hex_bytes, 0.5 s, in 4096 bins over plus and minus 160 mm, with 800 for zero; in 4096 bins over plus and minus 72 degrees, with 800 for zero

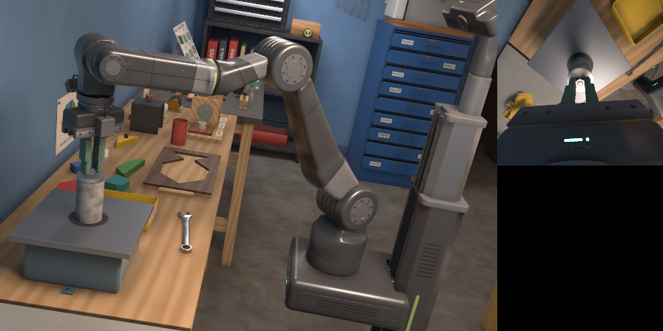R -251 424 1025, 0 100 0, 64 0 77, 16. Base. Camera 648, 5 34 94, 99 -16 0

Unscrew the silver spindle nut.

7F78017FD7FE80624BC37800800800
